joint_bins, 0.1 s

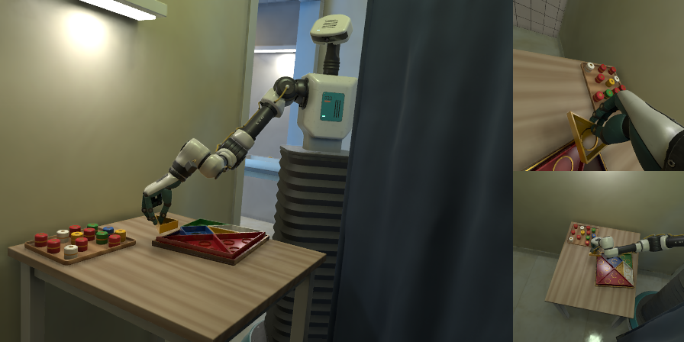R joints 16 36 74 1 -81 73, 432 -588 889, 0 3 -100, 18 -98 -3, 0, tips 15 39 124, 25 51 125, 6 54 125, -10 41 57, -22 41 52. Torso joints 426. Base. Camera 1536 -411 1206, -99 9 -14, 8 99 9

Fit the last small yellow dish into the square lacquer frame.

124 128 133 127 119 142 0 128 128 128 128 128 128 128 128 128 128 129 127 127 129 127 128 128 128 128
